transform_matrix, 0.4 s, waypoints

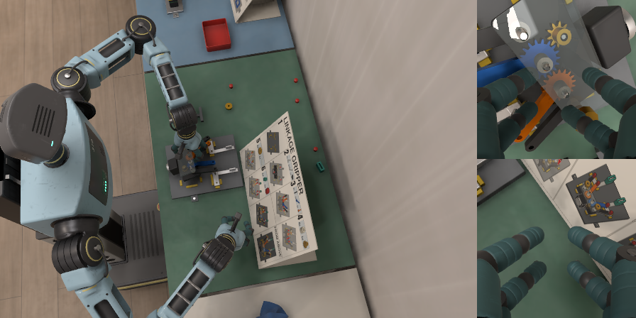R 474 -193 110, 33 47 -82, 81 -59 -1, 20, tips 19 -18 131, 19 18 131, -19 18 131, -19 -18 131. L 358 96 74, -6 -12 -99, -89 46 -1, 38, tips 19 30 132, 19 -24 132, -19 -26 131, -19 12 125. Base. Camera 444 -463 1371, 5 36 -93, 98 -18 -2
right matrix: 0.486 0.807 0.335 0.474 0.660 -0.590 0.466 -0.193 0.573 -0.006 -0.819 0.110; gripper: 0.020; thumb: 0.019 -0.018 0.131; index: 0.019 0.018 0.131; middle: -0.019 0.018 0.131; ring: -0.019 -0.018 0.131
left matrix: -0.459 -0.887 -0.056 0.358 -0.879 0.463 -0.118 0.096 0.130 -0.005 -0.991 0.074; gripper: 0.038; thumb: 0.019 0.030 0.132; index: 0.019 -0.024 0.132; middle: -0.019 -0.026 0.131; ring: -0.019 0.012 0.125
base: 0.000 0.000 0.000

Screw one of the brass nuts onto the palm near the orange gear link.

right matrix: 0.477 0.810 0.341 0.474 0.662 -0.586 0.468 -0.191 0.579 0.002 -0.816 0.110; middle: -0.019 0.019 0.131
left matrix: -0.461 -0.885 -0.065 0.353 -0.880 0.465 -0.098 0.101 0.117 0.012 -0.993 0.068; gripper: 0.018; thumb: 0.019 0.024 0.131; index: 0.019 -0.016 0.129; middle: -0.019 -0.026 0.132; ring: -0.019 0.070 0.125
base: 0.000 0.000 -0.001
